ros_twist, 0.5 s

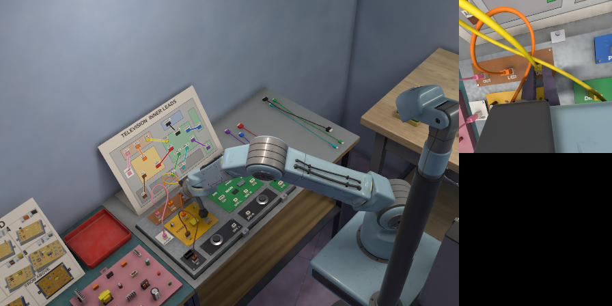R 667 286 64, 63 0 -78, 0 -100 0, 10. Base. Camera -267 877 1343, 53 -46 -71, -71 -70 -7

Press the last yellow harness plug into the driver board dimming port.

twist: {linear: {x: -0.002, y: 0.001, z: -0.021}, angular: {x: 0.00, y: 0.00, z: 0.00}}
gripper: {position: 0.000}
cmd_vel: {linear: {x: 0.000, y: 0.000}, angular: {z: 0.000}}
